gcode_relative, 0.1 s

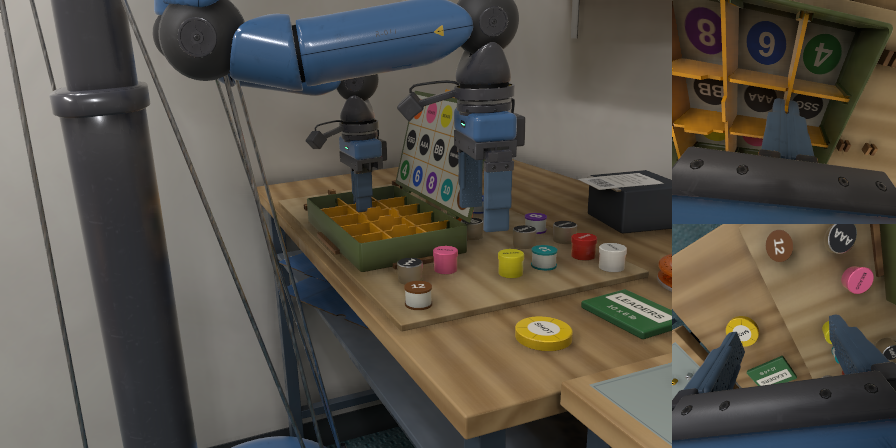R 315 -280 137, 0 0 -100, 22 97 0, 94. L 293 109 46, 0 0 -100, -1 100 0, 2. Base. Camera -80 -958 376, 27 91 -31, 95 -31 -6

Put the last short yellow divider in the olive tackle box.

T2 G91 G1 X0.0 Y0.0 Z0.0 A0.0 B0.0 C0.0 S14.1
